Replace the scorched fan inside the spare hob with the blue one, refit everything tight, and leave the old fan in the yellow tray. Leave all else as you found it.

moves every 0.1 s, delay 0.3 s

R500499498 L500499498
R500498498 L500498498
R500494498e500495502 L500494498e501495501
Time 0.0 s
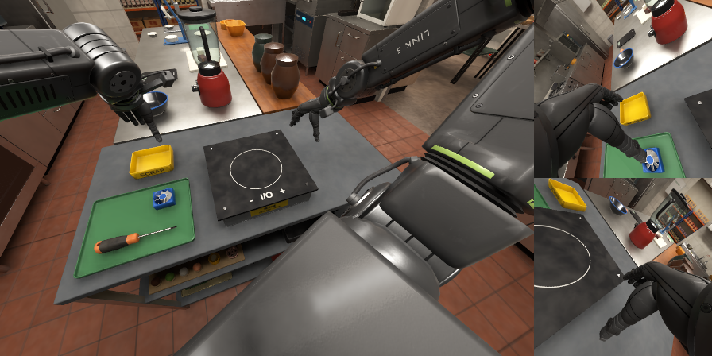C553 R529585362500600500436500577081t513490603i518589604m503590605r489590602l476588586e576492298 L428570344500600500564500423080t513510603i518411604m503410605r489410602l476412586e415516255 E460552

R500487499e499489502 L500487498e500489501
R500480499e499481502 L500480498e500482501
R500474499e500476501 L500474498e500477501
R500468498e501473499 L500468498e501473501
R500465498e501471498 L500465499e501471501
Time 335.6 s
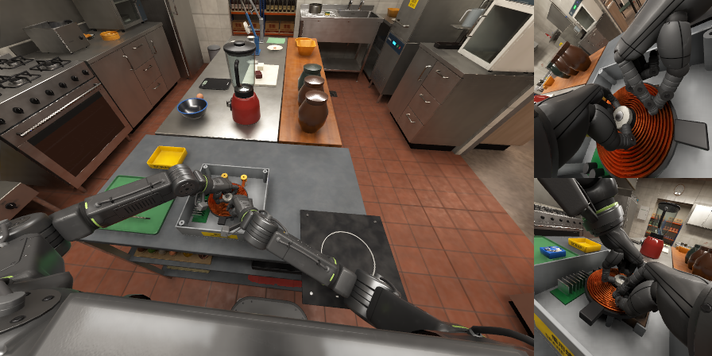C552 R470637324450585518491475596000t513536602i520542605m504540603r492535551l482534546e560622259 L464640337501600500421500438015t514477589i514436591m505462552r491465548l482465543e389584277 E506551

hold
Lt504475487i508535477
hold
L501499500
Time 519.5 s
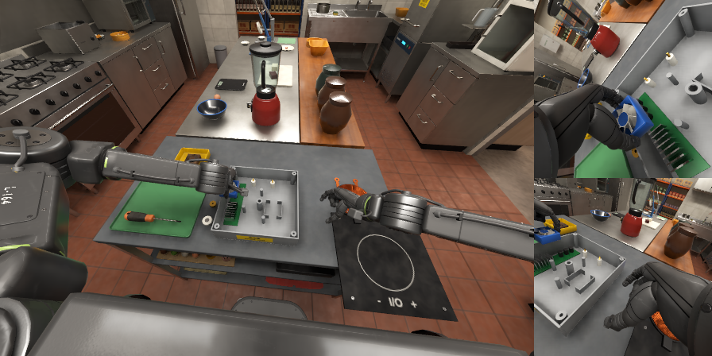C552 R544618314457590498496500600040t513503605i512575605m506536562r491534555l482533550e626560251 L471626339485599501488499401055t513493605i520425606m506426605r492464547l482465543e404554304 E506551

L560505486e580479514
L546511489e562493507
L527521493
L513528496
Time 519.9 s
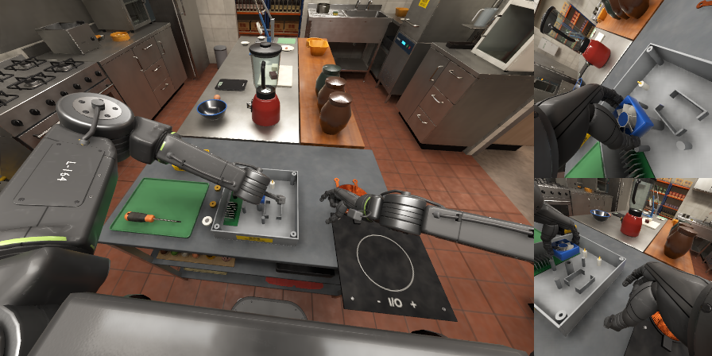C552 R544619314457590498496500600040t513503605i512575605m506536562r491534555l482533550e626560251 L494627334485599501487500401055t513493605i520425606m506426605r492464547l482465543e431547316 E506551

L504533498
L500533499
L499525499
hold
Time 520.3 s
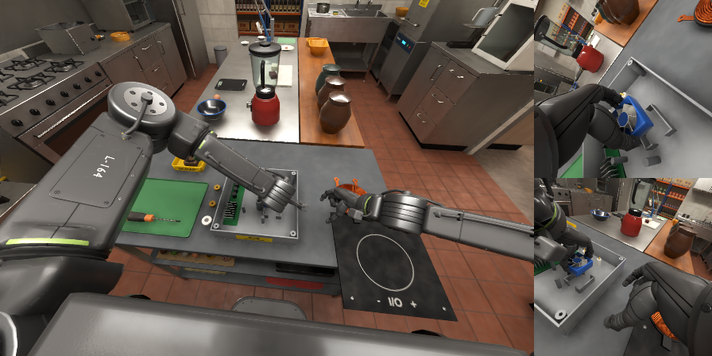C552 R544618314456590498496500600040t513503605i512575605m506536562r491534555l482533550e625560251 L506632331485599501487500401055t513493605i520425606m506426605r492464547l482465543e446546318 E506552

hold
hold
hold
hold
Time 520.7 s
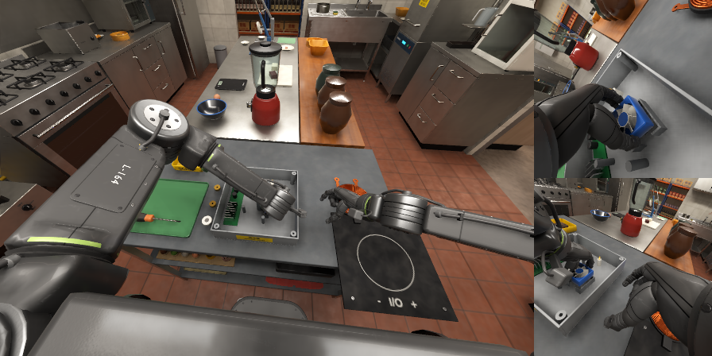C552 R544618314456590498496500600040t513503605i512575605m506536562r491534555l482533550e626560251 L506641331485599501487499401055t513493605i520425606m506426605r492464547l482465543e449553318 E506551

hold
hold
L498499499
hold
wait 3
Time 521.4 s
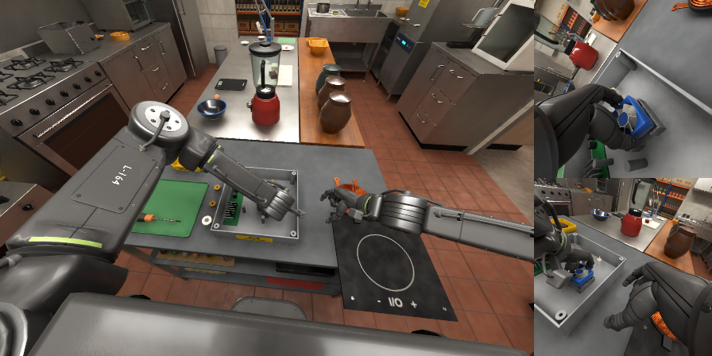C552 R544618314456590498496500600040t513503605i512575605m506536562r491534555l482533550e626560251 L506641331485599502487500401055t513493605i520425606m506426605r492464547l482465543e448553318 E506551

L499501499501500500500
L498503500
Lt502479498e502500500
hold
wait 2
